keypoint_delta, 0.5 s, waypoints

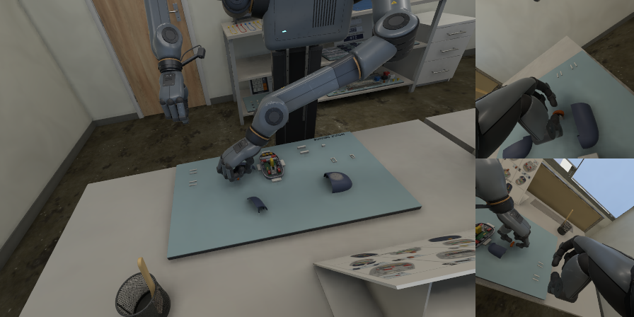R -200 323 598, 0 100 0, -3 0 -100, 2, tips 17 33 108, 25 59 109, 6 44 75, -13 40 67. L -69 476 498, -7 100 -1, 94 7 32, 6, tips 17 -30 107, 25 -62 109, 6 -44 75, -13 -40 67. Base. Camera 1259, -9 63 77, 99 14 0

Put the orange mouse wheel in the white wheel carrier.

R500500500501499505500500496t500500500i499500500m500500499r500500499 L500500500495500498506500502t500495500i499508500m500500500r500500500 B500500500
